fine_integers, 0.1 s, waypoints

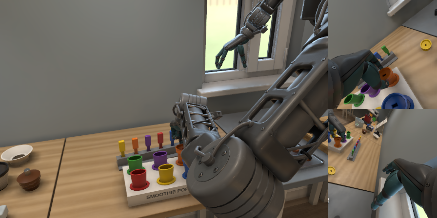R 354 -379 293, 0 0 -100, 91 42 0, 96, tips 15 -12 123, 21 106 124, 4 106 125, -13 107 122. L 416 62 108, 3 -1 -100, -63 77 -2, 24, tips 15 -19 124, 15 -72 125, 7 -44 63, -10 -42 56. Base. Camera 150 740 568, 41 -82 -40, -90 -43 -4
35442,-37874,29299,-16941,-26420,12,9600,1495,-1203,12307,2111,10564,12424,396,10632,12533,-1253,10668,12163,41553,6163,10791,-10513,29383,-262,2383,1498,-1926,12430,1494,-7173,12545,671,-4445,6281,-993,-4212,5576,0,0,0

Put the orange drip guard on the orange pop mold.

35447,-37860,29258,-17065,-26332,27,9600,1492,-1200,12307,2112,10562,12425,393,10631,12533,-1256,10666,12164,41553,6163,11143,-10513,29380,-266,3920,1498,-920,12431,1492,-8388,12549,671,-4346,6831,-993,-4115,6027,44,54,-11
